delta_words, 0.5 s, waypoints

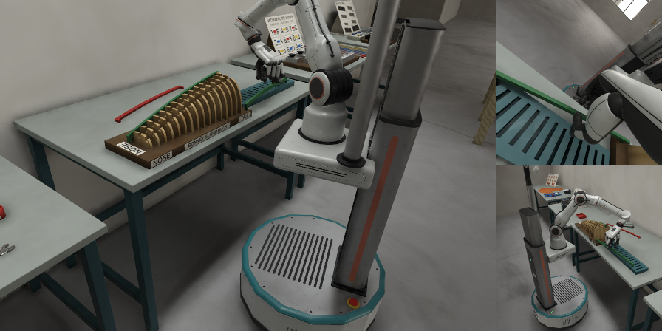R 126 494 1598, 0 100 0, 87 0 -50, 11, tips 24 43 155, 25 90 156, 9 62 105, -14 57 94, -31 55 85. Base. Camera 1381, 3 51 86, 100 -6 0

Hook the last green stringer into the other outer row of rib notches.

R right 1 down 27 near 5 tipnear 1 close 1i500500500m500500500r500500499l501501499 B500500500
